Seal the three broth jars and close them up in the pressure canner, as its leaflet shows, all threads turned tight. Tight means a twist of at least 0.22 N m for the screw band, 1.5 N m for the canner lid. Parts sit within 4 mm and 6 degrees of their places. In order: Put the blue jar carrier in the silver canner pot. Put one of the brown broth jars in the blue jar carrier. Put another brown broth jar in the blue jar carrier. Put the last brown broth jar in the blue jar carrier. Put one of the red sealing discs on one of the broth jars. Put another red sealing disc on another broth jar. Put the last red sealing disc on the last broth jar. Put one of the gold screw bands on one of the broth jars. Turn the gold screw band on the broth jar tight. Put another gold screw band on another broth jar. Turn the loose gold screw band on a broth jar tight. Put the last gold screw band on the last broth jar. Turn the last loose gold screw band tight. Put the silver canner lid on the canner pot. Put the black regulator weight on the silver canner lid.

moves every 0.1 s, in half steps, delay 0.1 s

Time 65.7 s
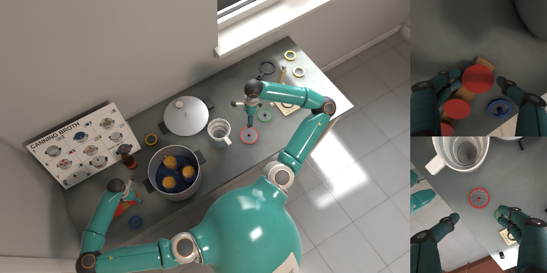C566 R536801407500600500498500600069t500456645i512543647m488543647e607765397 L397849324500600500592500461061t500539645i512462647m488462647e390771252

Lt500495500i500505500m500505500
Lt500495500i500505500m500505500
Lt500499500i500505500m500505500
Lt500498500i500501500m500501500
Lt500495499i500503499m500503499
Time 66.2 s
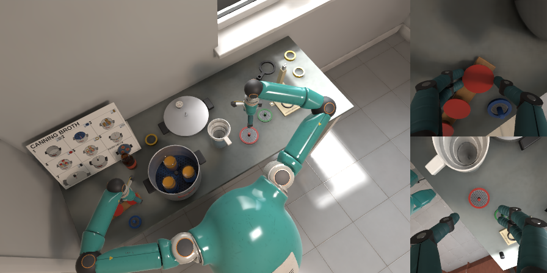C566 R536801407500600500499500600069t500456645i512543646m488543647e607765397 L397849324500600500592500461052t500536645i512467647m488466647e390771252

Lt500493499
Lt500493499i500504499m500504499
L500498500
L500488500
L500472500m500505500
L500452500
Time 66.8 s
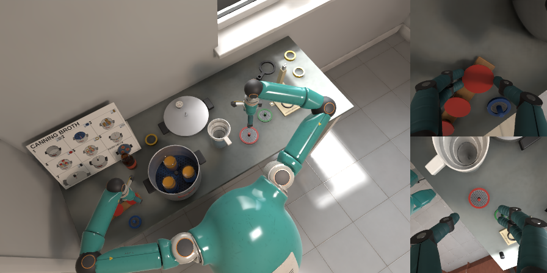C566 R536801407500600500499500600069t500456645i512543647m488543647e607765397 L397846324500600500592500461052t500535645i512466646m488466646e391771251

L502432500
L506408504
L512392510500502500500
L524386520498512500500
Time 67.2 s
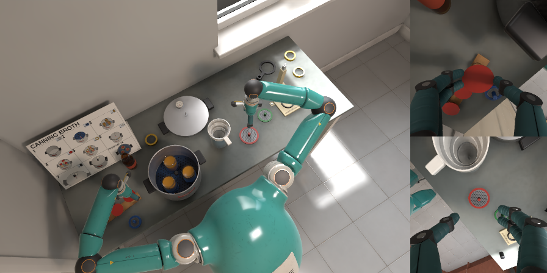C566 R536801407500600500499500600069t500456645i512543647m488543647e607765397 L398827325500600501592500460052t500535645i512466646m488466647e392767250

L538394532498526500500e506462542
L556418548500538500500
L572440560500546500500
L588460566498550500500
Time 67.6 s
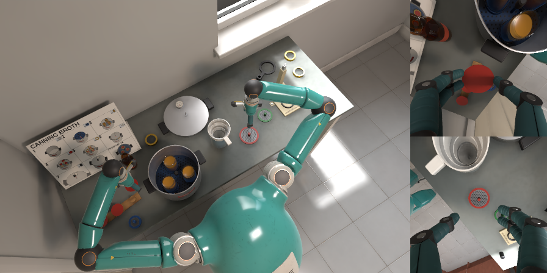C566 R536801407500600500499500600069t500456645i512543647m488543647e607765397 L410808335500600501578500438052t500535645i512466646m488466647e393760263

L598470564498552500500e516468590
L604472556500552500500e524468586
L610470548502552500500e530470584
L614472536500552498500e534472578
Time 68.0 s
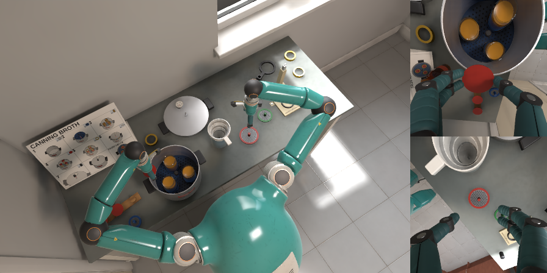C566 R536801407500600500498500600069t500456645i512543647m488543647e607765397 L429802346500600500553500415052t500535645i512466646m488466647e396754278

L616472526500552498500e538472572
L610478518500550500500e540476566
L602486510500546500500e540480560
L582516506500534498500e528494548
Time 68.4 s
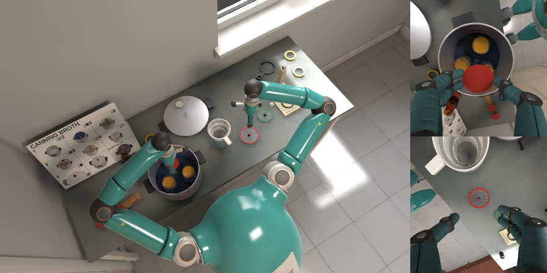C566 R536801407500600500498500600069t500456645i512543647m488543647e607765397 L456797352499600500513500401052t500535645i512466646m488466647e407747297

L560546504500524498500
L536572504500512500500
L518584504
L506574500500500498500e490528514
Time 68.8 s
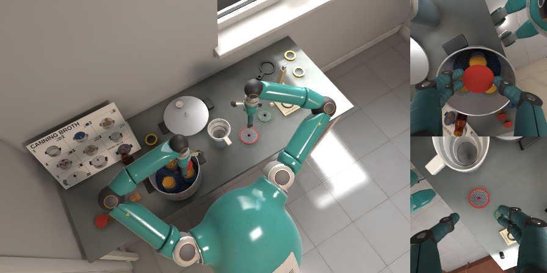C566 R536801407500600500498500600069t500456645i512543646m488543647e607765397 L466810353499600500502500400052t500535645i512466646m488466647e409751305

L502556500e490520506
L500530500
hold
hold
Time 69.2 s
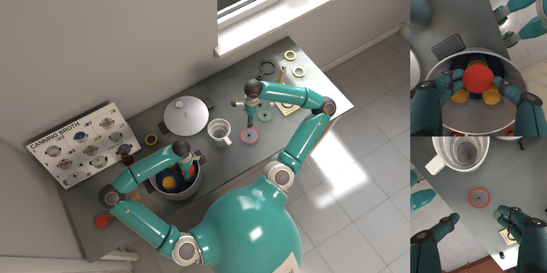C566 R536801407500600500499500600069t500456645i512543647m488543647e607765397 L466818353500600500502500400052t500535645i512466646m488466647e408754307

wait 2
L496516500
L494532502
L494536502
L496532500
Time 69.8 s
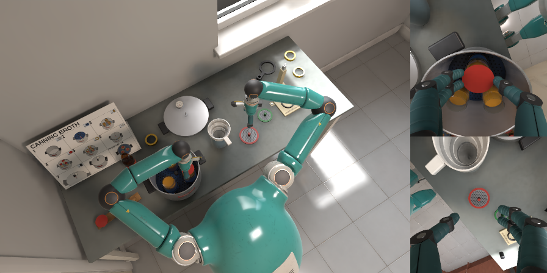C566 R536801407500600500499500600069t500456645i512543647m488543647e607765397 L465822353500600500502500400052t500535645i512466646m488466647e407757307

L498526500
L498520500502500500500
hold
L500504500
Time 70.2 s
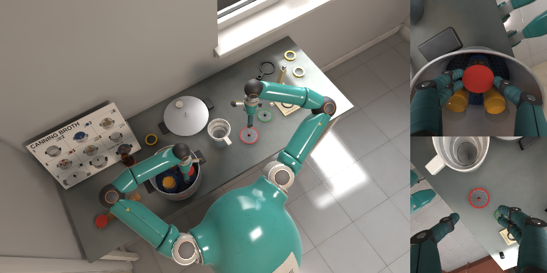C566 R536801407500600500499500600069t500456645i512543647m488543647e607765397 L465827353500600500501500400051t500535645i512467646m488466647e406759308

hold
hold
L500500500t500496499i500503500m500503499
Lt500499500i500501500m500501500
Lt500501500i500499500m500499500
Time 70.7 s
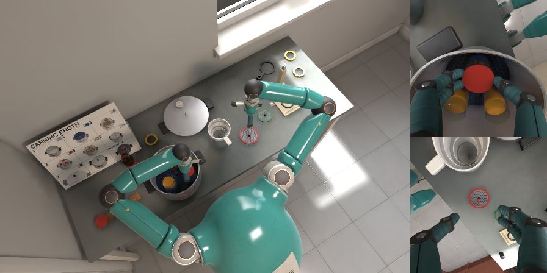C566 R536801407500600500499500600069t500456645i512543647m488543647e607765397 L465827353500600500501500400051t500535645i512467646m488466647e406759308

L500496500t500502500i500498500m500498500
L500480500t500503500i500496500m500496500
L498458500t500504500i500495500m500495500e506478490
L498434500t500506500i500494500m500494500e510466484
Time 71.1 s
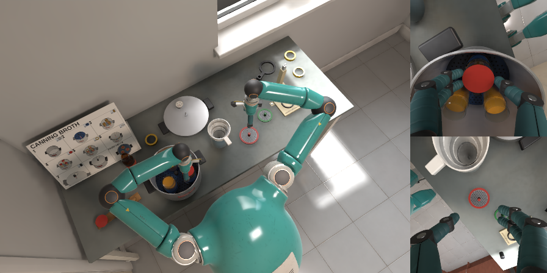C566 R536801407500600500499500600069t500456645i512543647m488543647e607765397 L465826353500600500501500400056t500537645i512465646m488464647e406758308

L496418498e510462480
L480422488500496500500t500503500e498472468
L458438476500488500500e484480450
L428462462498462500500e468490424
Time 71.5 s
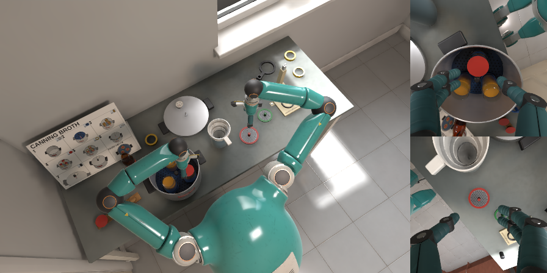C566 R536801407500600500499500600069t500456645i512543647m488543647e607765397 L462808351500600501504501400067t500543645i512459646m488459647e406751299

L406480450498436500500e460500404
L394496444500422500500e458514394
L392502442500420500500e466518392
L392504442498420500500e474522394
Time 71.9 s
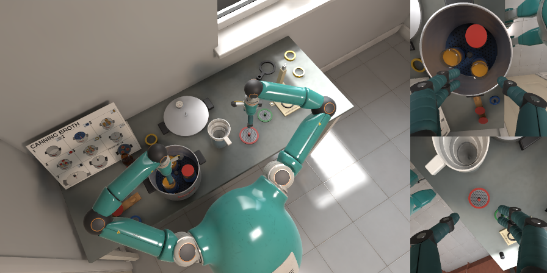C566 R536801407500600500498500600069t500456645i512543647m488543647e607765397 L444804342500600501543500410067t500543645i512459646m488459647e399752282

L392504442498420502500e482526400
L392506444500420502500e488530406
L392504444500422500500e494530412
L392504444500422500500
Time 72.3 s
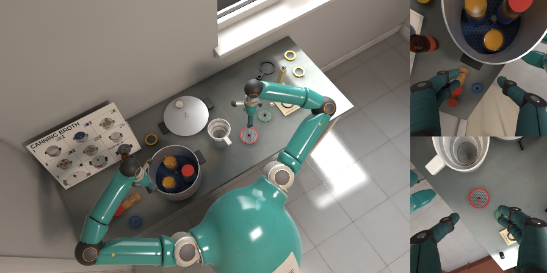C566 R536801407500600500499500600069t500456645i512543647m488543647e607765397 L418806328501600501590500457067t500543645i512459646m488459647e394759255

L394506442498420502500
L392506442498420502500
L392504444500422500500
L392504444500422500500
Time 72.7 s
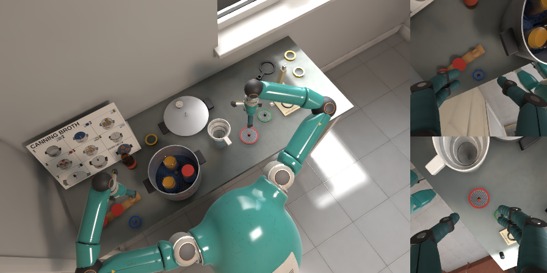C566 R536801407500600500499500600069t500456645i512543647m488543647e607765397 L394807315501600500599499516067t500543645i512459646m488459647e395766241

L392504444498420502500
L392504444498420502500
L394504446500422502500
L400504448500428502500
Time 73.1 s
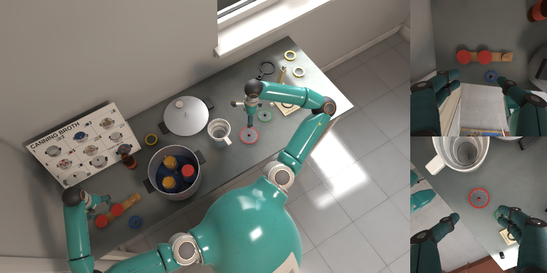C566 R536801407500600500499500600069t500456645i512543647m488543647e607765397 L370808302501600500572499570067t500543645i512459646m488459647e396769235

L412504454500436502500
L434502468500450502500
L456500480500468502500
L478500492500484500500
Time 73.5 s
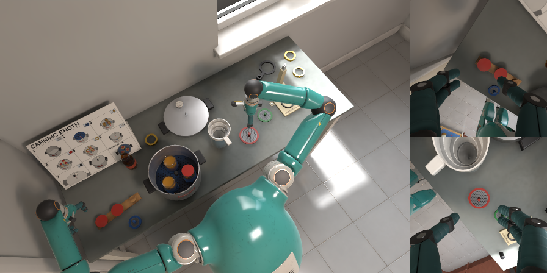C566 R536801407500600500499500600069t500456645i512543647m488543647e607765397 L353809293500600500535500594067t500543645i512459646m488459647e396769235

hold
L500500500
L500500500
hold
B500498501
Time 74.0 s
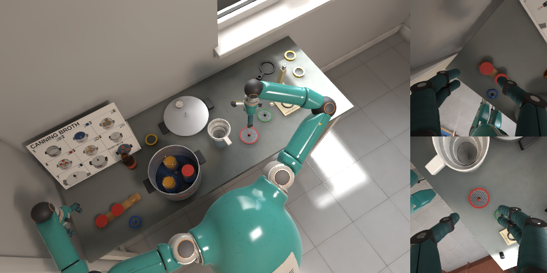C566 R536801407500600500499500600069t500456645i512543647m488543647e607765397 L351809292500600500531500595067t500543645i512459646m488459647e396769236

B501494503
B503489505
B504484507
B505480509
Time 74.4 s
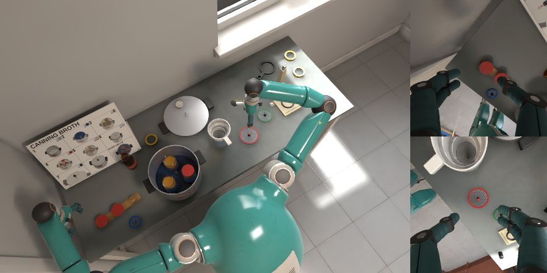C566 R537801409500600500497500600069t500456645i512543647m488543647e608765401 L353809293500600500530499595067t500543645i512459646m488459647e399769237

B507476511
B508473512
B508471514
B508468515
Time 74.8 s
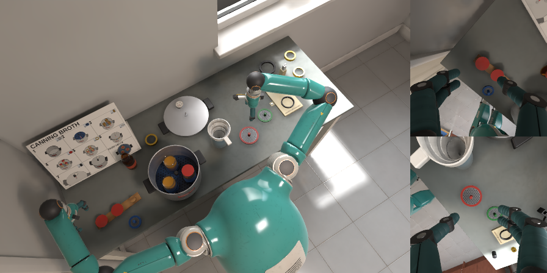C566 R539801417500600500495500600069t500456645i512543647m488543647e610765410 L359809295500600500528499596067t500543645i512459646m488459647e406769240

B509466516
B510464517
B510463517
B510463517
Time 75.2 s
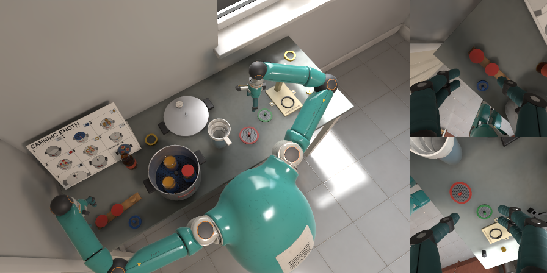C566 R542801431500600500489500599069t500456645i512543647m488543647e614765430 L369809300500600500522500597067t500543645i512459646m488459647e420769248

B510463517
B510463517
B510465516
B510467516
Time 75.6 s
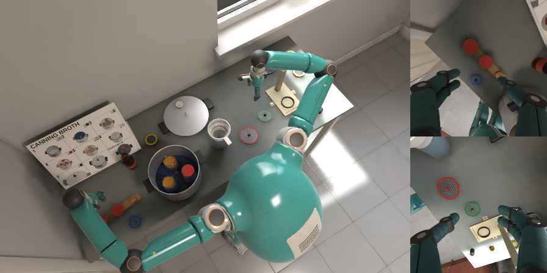C566 R545801445500600500484500599069t500456645i512543647m488543647e616765447 L379809305500600500517500598067t500543645i512459646m488459647e432769256

B509469515
B507471513
B506475511
B506478510
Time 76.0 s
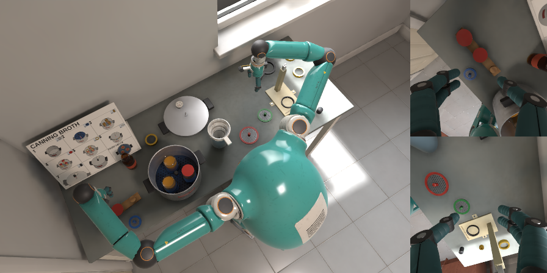C566 R546801456500600500480500598069t500456645i512543647m488543647e617765458 L385809309500600500514500599067t500543645i512459646m488459647e440769261

B505482508
B504487506
B502491504
B501495503
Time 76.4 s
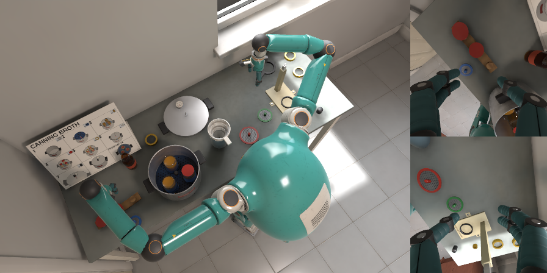C566 R547801463500600500478500597069t500456645i512543647m488543647e618765468 L390808312500600500511500599067t500543645i512459646m488459647e446769266

hold
hold
hold
hold
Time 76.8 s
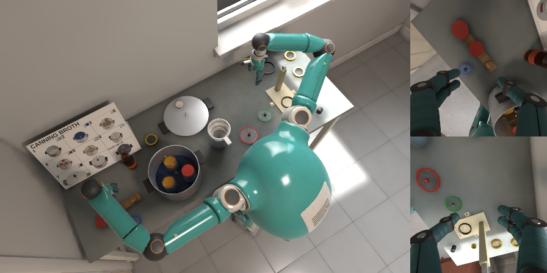C566 R547801463500600500477500597069t500456645i512543647m488543647e618765469 L391809312500600500511500599067t500543645i512459646m488459647e446769266

hold
L484504492500498500500
L466508484500494500500
L444516474500490500500
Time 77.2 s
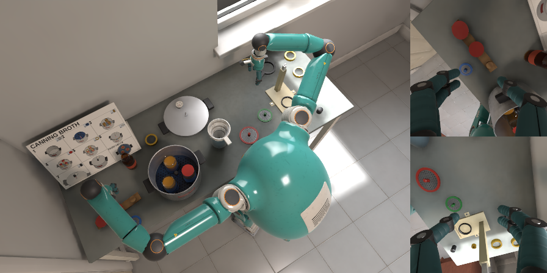C566 R547801463500600500477500597069t500456645i512543647m488543647e618765469 L389809311500600500510500599067t500543645i512459646m488459647e446769266

L428526468500486500500
L418544464500486500500
L418560464500488502500
L434574468500492502500
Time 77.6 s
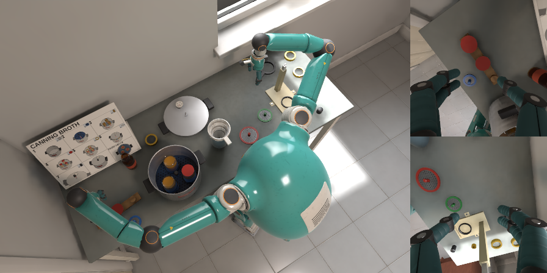C566 R547801463500600500477500597069t500456645i512543646m488543647e618765469 L373816303501600501500499600067t500543645i512459646m488459647e439771277

L454578478
L474568488
L490550496
L498526500
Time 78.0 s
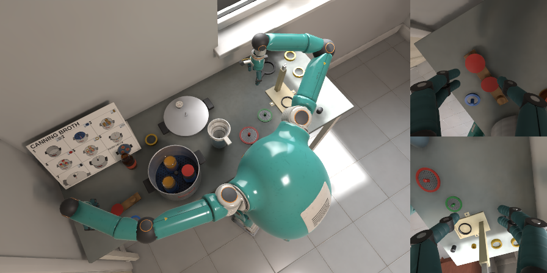C566 R547801463500600500477500597069t500456645i512543647m488543647e618765469 L364831299501600500498500600067t500543645i512459646m488459647e436775281

L500508500
hold
hold
hold
